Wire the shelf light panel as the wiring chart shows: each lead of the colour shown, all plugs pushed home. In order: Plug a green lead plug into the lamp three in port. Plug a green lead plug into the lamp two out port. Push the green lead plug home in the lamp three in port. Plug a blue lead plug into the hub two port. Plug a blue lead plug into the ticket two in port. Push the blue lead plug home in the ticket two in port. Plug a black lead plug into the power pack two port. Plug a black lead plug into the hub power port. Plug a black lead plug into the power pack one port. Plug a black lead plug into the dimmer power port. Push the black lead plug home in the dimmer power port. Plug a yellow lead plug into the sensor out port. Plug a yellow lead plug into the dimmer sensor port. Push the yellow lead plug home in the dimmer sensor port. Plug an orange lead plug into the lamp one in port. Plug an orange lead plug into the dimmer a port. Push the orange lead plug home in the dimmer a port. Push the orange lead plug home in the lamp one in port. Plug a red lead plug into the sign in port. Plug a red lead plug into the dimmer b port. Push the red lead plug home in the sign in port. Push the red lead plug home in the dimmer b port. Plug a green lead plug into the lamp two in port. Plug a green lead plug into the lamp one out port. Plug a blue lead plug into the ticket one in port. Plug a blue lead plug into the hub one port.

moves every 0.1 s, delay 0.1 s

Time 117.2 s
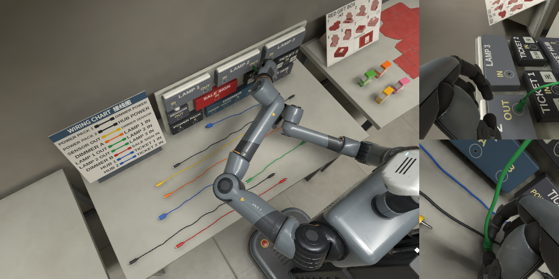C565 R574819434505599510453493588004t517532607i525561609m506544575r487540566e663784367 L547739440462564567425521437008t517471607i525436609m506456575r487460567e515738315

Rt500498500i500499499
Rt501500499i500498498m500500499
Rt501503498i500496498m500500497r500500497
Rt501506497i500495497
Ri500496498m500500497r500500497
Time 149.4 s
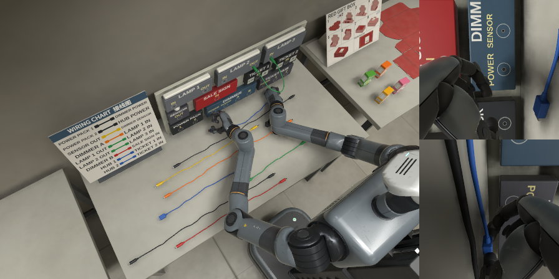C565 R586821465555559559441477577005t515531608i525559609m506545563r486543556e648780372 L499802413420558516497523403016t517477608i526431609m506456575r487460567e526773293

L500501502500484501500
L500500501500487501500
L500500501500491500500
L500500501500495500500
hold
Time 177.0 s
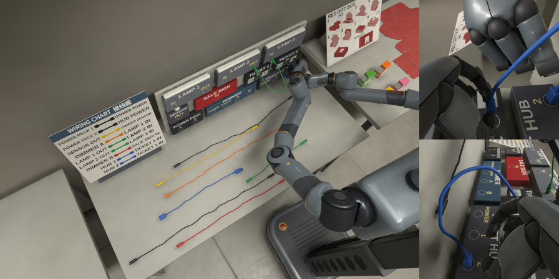C565 R613801474453557567413478456015t517525607i526567609m506544575r487541567e721747403 L594783481462556573421522443005t517470607i525442609m506455564r486457556e566758349

L499500501
hold
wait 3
L500501500
hold
hold
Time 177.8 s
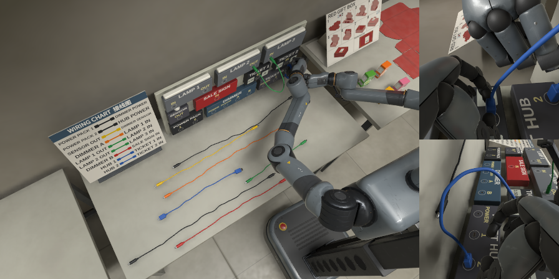C565 R613801474453557567413478456015t517525607i526567609m506544575r487541567e721747403 L594783483462556574421522443005t517470607i525442609m506455564r486457556e566758350

hold
L499500501
L497500503
L497500504
L499499503
L499499503
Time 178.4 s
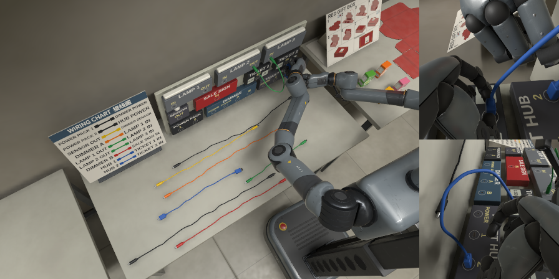C565 R613801474453557567413478456015t517525607i526567609m506544575r487541567e721747403 L593783484462556573421522443005t517470607i525442609m506455564r486457556e567757350

L498499502
L498499502
L497500502t502486494i499513492
Lt502483493i499515491
L497501502t503481491i499517489
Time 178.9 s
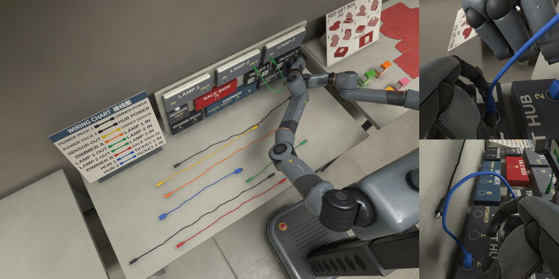C565 R613801474453557567413478456015t517525607i526567609m506544575r487541567e721747403 L593783485463556574421522443005t517470607i525442609m506455564r486457556e567756351

Lt503479489i498519487
Lt504477488i499521485
Lt504476487i498522484
hold
hold
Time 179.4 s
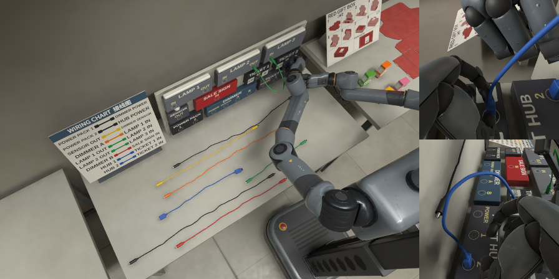C565 R613801474453557567413478456015t517525607i526567609m506544575r487541567e721747403 L592783485463556574421522443005t516470607i525442609m506455564r486457556e568756351

L497500502
hold
L496501503
hold
hold
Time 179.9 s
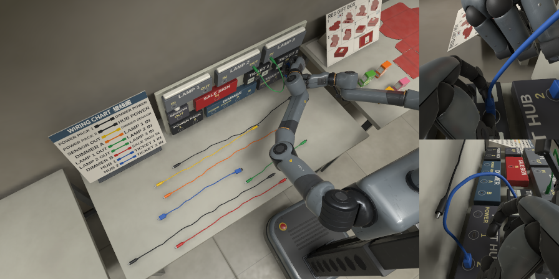C565 R613801474453557567413478456015t517525607i526567609m506544575r487541567e721747403 L592783485463556574421522443005t516470607i525442609m506455564r486457556e568756351

L496501503
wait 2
L495501503
L495501504
hold
L495501504
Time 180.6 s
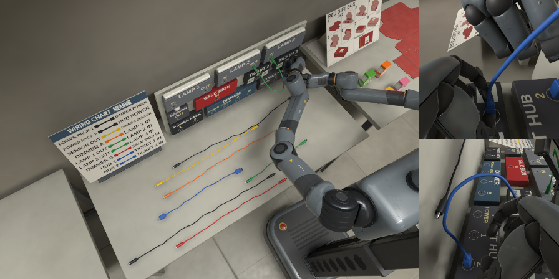C565 R613801474453557567413478456015t517525607i526567609m506544575r487541567e721747403 L592783485463556574421522443005t516470607i525442609m506455564r486457556e568755352

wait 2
L494501504
L494501505
L493501505
L493501506
L492501506
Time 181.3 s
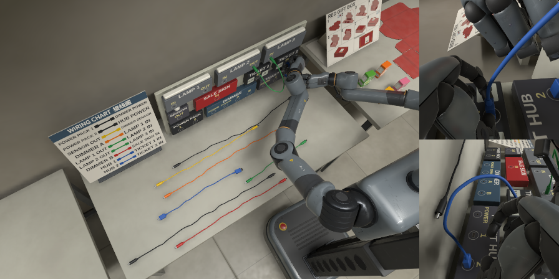C565 R613801474453557567413478456015t517525607i526567609m506544575r487541567e721747403 L592783485463556574421522443005t516470607i525442609m506455564r486457556e568755352

L493502505500499500500
hold
hold
L496502502
L499502500t505481491i499517489
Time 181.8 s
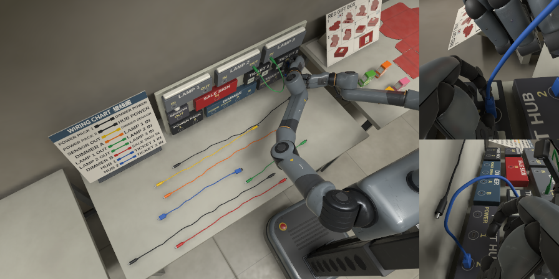C565 R613801474453557567413478456015t517525607i526567609m506544575r487541567e721747403 L592782486462556574421522443004t515470607i525442609m506455564r486457556e568755352

Lt502493498i500506497
Lt500501500i500499500
Lt500502500
L499501501t500503500i500498500
Lt500503500i500498500
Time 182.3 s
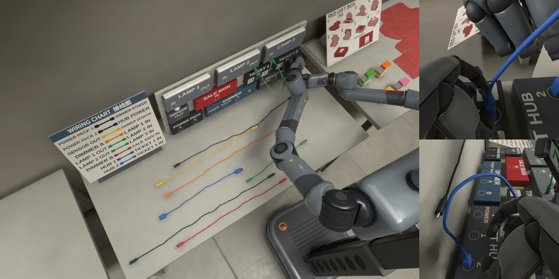C565 R613801474453557567413478456015t517525607i526567609m506544575r487541567e721747404 L592783486462556574421522442006t515471607i525441609m506455564r486457556e568755352

R500500500 Lt501506501i501493500m500500502r500501502
Lt502505500i501493500m500501506r500501505
Lt502501500m500502507r500503506
Lm500501507r500502506
L500500499m500500505r500501505
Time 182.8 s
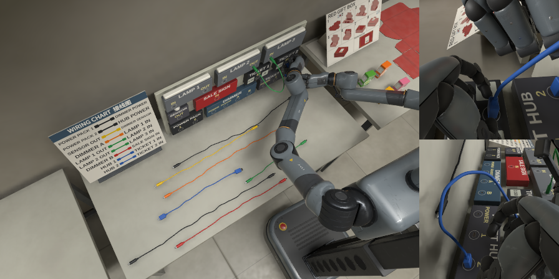C565 R613801474453557567413478456015t517525607i526567609m506544575r487541567e721747403 L592783486462556573421522442015t517477607i526433609m506456569r487459560e568755352

L502501495m500499504r500500504
L504502491
L503501493r500500502
L501500497
hold
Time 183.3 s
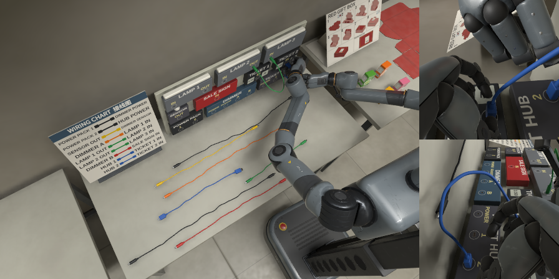C565 R613801474453557567413478456015t517525607i526567609m506544575r487541567e721747403 L593783483462556573421522442014t517475607i526433609m506456574r487460566e567757350

hold
L501501497499499499500
L502502494497498498500
L503503493496498498500
L503503494497498498500
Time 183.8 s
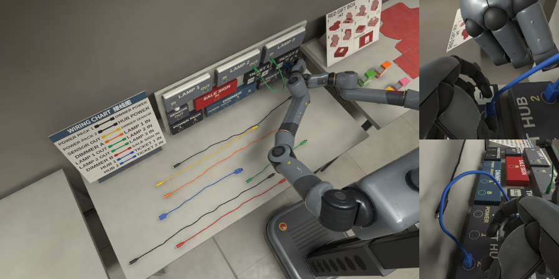C565 R613801474453557567413478456015t517525607i526567609m506544575r487541567e721747403 L593784482462558572423522441014t517475607i526433609m506456574r487460567e567758350

hold
hold
hold
Lt500495500i499505500
hold
Li499505500
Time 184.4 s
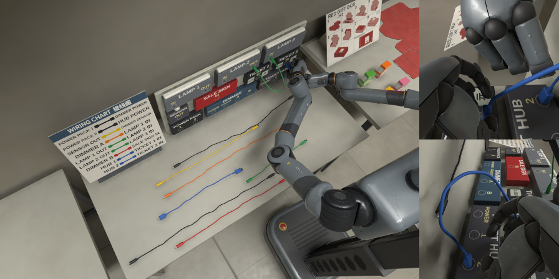C565 R613801474453557567413478456015t517525607i526567609m506544575r487541567e721747403 L594785480462561569424522439011t517473607i526435609m506456574r487460567e566758349

Li499504500
Lt500499500
Lt500499500i500502500
Lt500498500
Lt500501500i500501500
Lt501497499i500505498m500500499r500500499
Lt500499500i500501500m500500501r500499500
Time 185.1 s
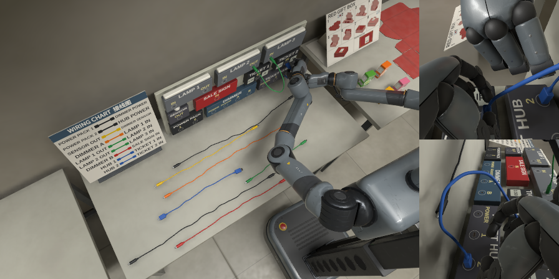C565 R613801474453557567413478456015t517525607i526567609m506544575r487541567e721747403 L594785481462561569424522439004t517469608i525440609m506456574r487460567e566758349

L500499500t501496499i500503499m500500499r500500499
L500497502t500499501i500497501m500500501r500500501
L500497504
L499499503
L498500502
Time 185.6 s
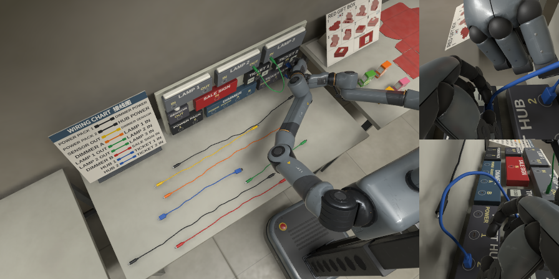C565 R613801474453557567413478456015t517525607i526567609m506544575r487541567e721747403 L594784481462561569424522439001t518467608i525442608m506456575r487460567e567758350

L497500503
L496500503
L495500503i500498502
hold
L494501504t499499499
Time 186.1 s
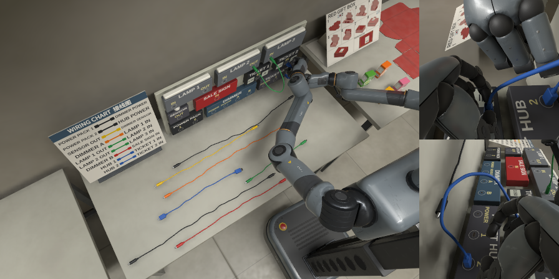C565 R613801474453557567413478457015t517525607i526567609m506544575r487541567e722747403 L595784482462561570424522439002t518467608i525441608m506456575r487460567e567757350

hold
L493501504i500498503
Li500498503
L492502504
Li500498504
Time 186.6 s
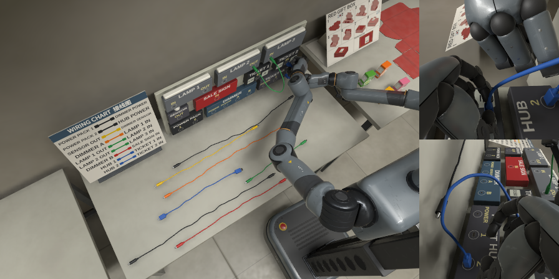C565 R613801474453557567413478457015t517525607i526567609m506544575r487541567e722747403 L595783482462561570424522440001t517467607i525441608m506456575r487460567e567757351

Li500497504
hold
Lt501500500
L490502504
hold
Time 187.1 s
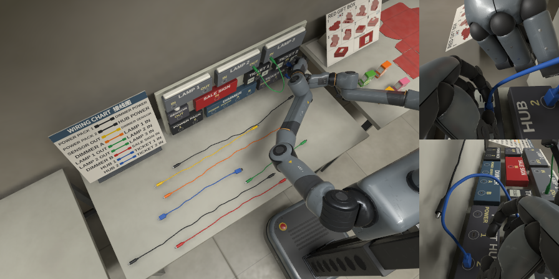C565 R613801474453557567413478457015t517525607i526567609m506544575r487541567e722747403 L595783482462561570423522440002t517467607i525440608m506456575r487460567e567757351

L489502505i500498504
hold
L489503505
L488504505
L488505505
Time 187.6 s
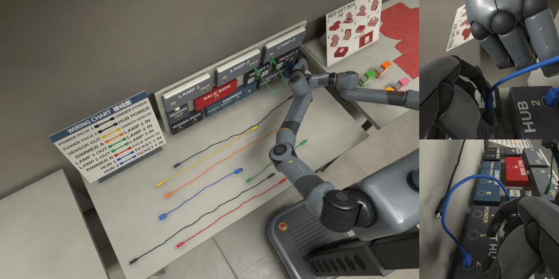C565 R614801474452557567413478457015t517525607i526567609m506544575r487541567e722747403 L595783482463561570423522440002t518467607i525440609m506456575r487460567e567756351

hold
L489503506
L489501506
L488501504
L487502503
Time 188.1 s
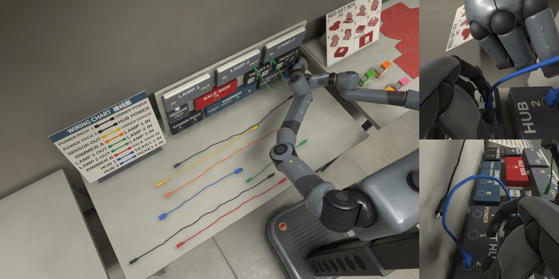C565 R614801474452557567413478456015t517525607i526567609m506544575r487541567e722747403 L595783483463561570423522440002t518467607i525440609m506456575r487460567e567756351

L486504503i500498504
L486505504499498500500
L487505505
L488504505i500500503
hold
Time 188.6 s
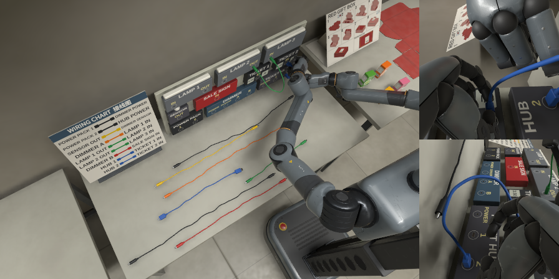C565 R614801474452557567413478456015t517525607i526567609m506544575r487541567e722747403 L595783482463561570423522440002t518467607i525439610m506456575r487460567e567756351

hold
Li500500502
hold
L487504505
Li500501502
L487504505
L486504506
L486505506
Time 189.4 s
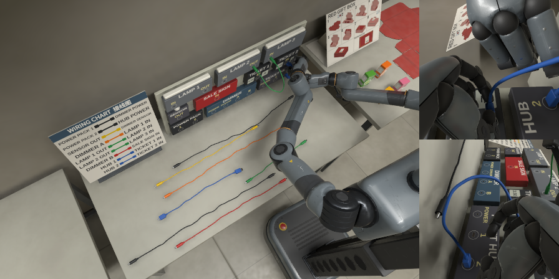C565 R614801474452557567413478456015t517525607i526567609m506544575r487541567e721747403 L595783483463561570423522440002t518467607i525440609m506456575r487460567e567756351

hold
hold
L487505506t499500500
L487504506
L486503505
L485503504t500499500
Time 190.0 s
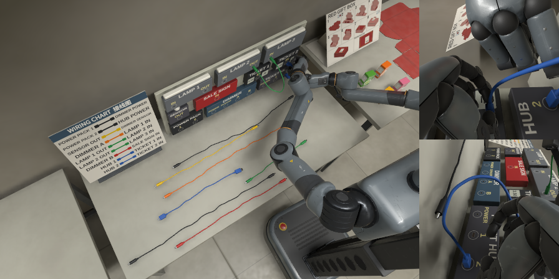C565 R614801474452557567413478456015t517525607i526567609m506544575r487541567e721747403 L595783483463561570423522440003t517468607i525441609m506456575r487460567e568756351

L484504504
hold
L485505505
L486505505
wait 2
L491504500
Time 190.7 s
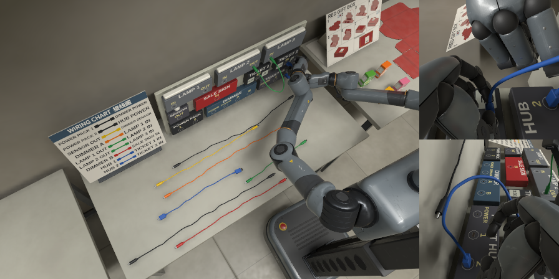C565 R614801474452557567413478456015t517525607i526567609m506544575r487541567e722747403 L595783483463561570423522440002t517467607i525440609m506456575r487460567e567756351

L495504496t500503500i500497502
L496504497t500508501i501491501
Lt500508501i501490500
R501500500 L499500501500500500500t500506500i501491500
Li500494500
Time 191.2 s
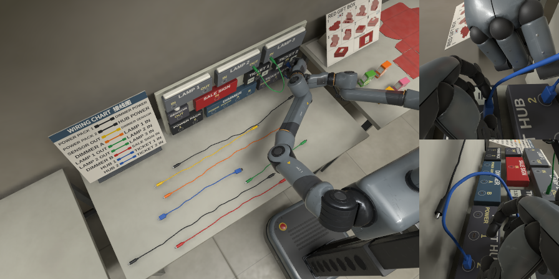C565 R612801474452557567413478456015t517525607i526567609m506544575r487541567e721747404 L594784481462561569424522439013t517474608i526432610m506456575r487460567e566758350

R501500500 L501501501
R501500500 L502499499i500502499
L503490491i499504499e489498496
L504480483
R499499499 L502478478
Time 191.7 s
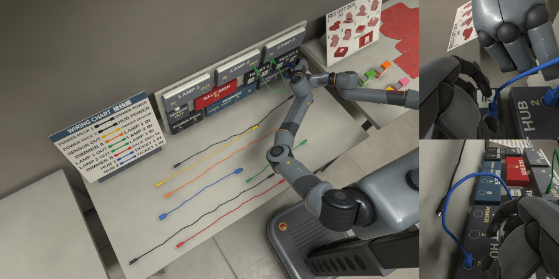C565 R613801475452557567413478456015t517525607i526567609m506544575r487541567e722747403 L595781479462561569424522439016t517476608i526431609m506456575r487460567e565757349

L500481478t500499500i500501500
R498500500 L499489487
hold
R499500500 L499501500
hold
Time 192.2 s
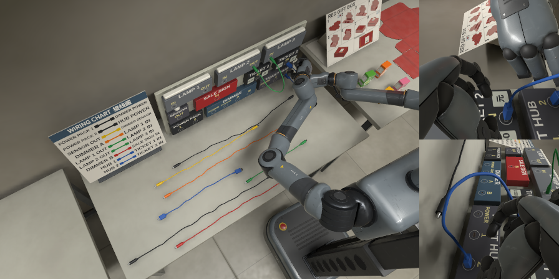C565 R613801474453557567413478457015t517525607i526567609m506544575r487541567e721747403 L596775472462561569424522439014t517475608i526432609m506456575r487460567e557757345

hold
L500502503
R500500500 L501506507
L502507509
L502507509
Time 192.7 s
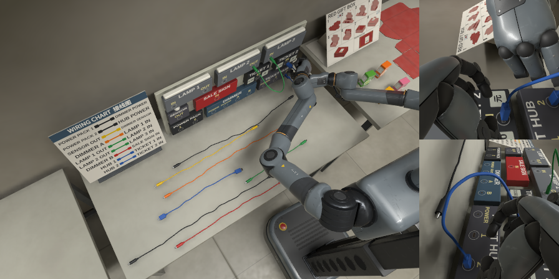C565 R613801474453557567413478457015t517525607i526567609m506544575r487541567e721747403 L596776474462561569424522439014t517475608i526432609m506456575r487460567e559757346

L502508510
L502510511
L501510510
L500510507
L498509505
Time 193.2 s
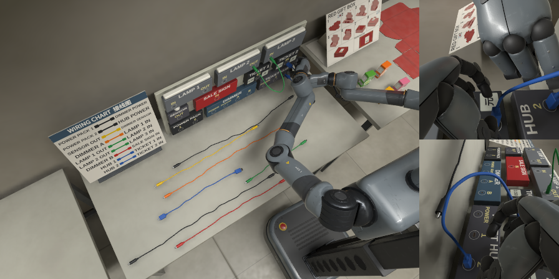C565 R613801474453557567413478457015t517525607i526567609m506544575r487541567e721747403 L596782480462561569424522439014t517475608i526432609m506456575r487460567e564757349

L498508504
L498505502
hold
L500500500
Lt500498500i499503500
Lt500496500i499505500
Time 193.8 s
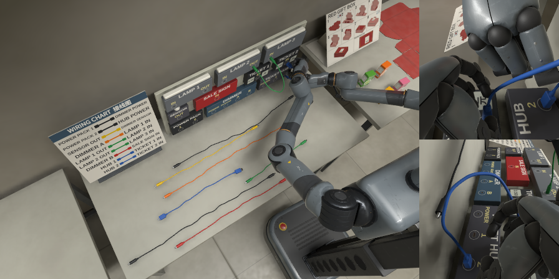C565 R613801474453557567413478456015t517525607i526567609m506544575r487541567e721747403 L596784481462561569424522439014t517475608i526432609m506456575r487460567e567757350

Li499505500
Lt500497500i499505500
Lt500498500i499504500
Lt500498500
Lt500498500
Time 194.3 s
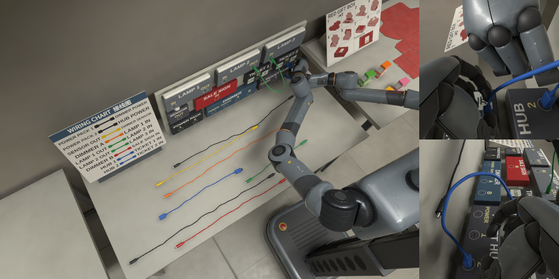C565 R613801474453557567413478456015t517525607i526567609m506544575r487541567e721747403 L596784481462561569424522439005t517470608i525440609m506456575r487460567e567757350

Lt500497500
Lt500500499i500502499r500500499
Lt501496498i500506497m500500498r500500497
Lt500500499i500501499m500500499r500500499
L497499500t500499501i500498501m500501500r500500501
L495498500m500500501
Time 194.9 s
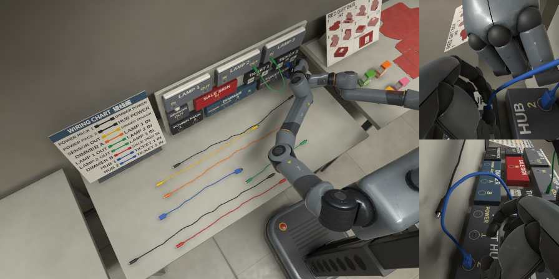C565 R613801474453557567413478456015t517525607i526567609m506544575r487541567e721747403 L596784481462561569424522439002t517468607i525443608m506456574r487460565e567757350

L495499501i500498501r500500501
L497500501
L498500501
L497500502
L496500503
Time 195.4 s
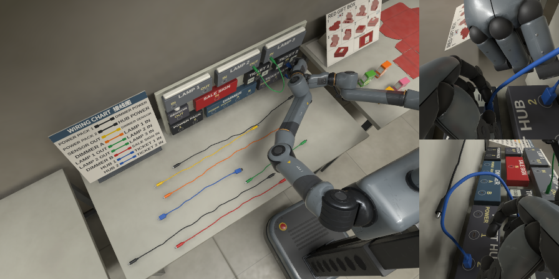C565 R613801474453557567413478457015t517525607i526567609m506544575r487541567e721747403 L594784481462561569424522439002t517467608i525441609m506456575r487460567e566757350

hold
L495500503i500500501
hold
L494501503
L493501504
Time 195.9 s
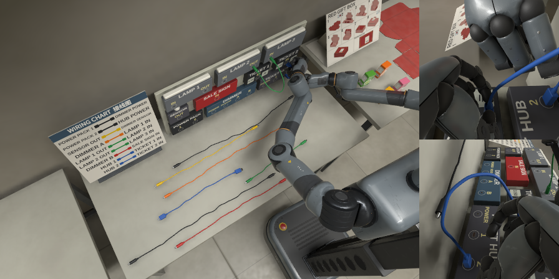C565 R613801474453557567413478457015t517525607i526567609m506544575r487541567e721747403 L595784482462561570424522439002t517467608i525441608m506456575r487460567e566756350

hold
Lt500500499i500499502
hold
hold
L492502503i500499503
L491502504
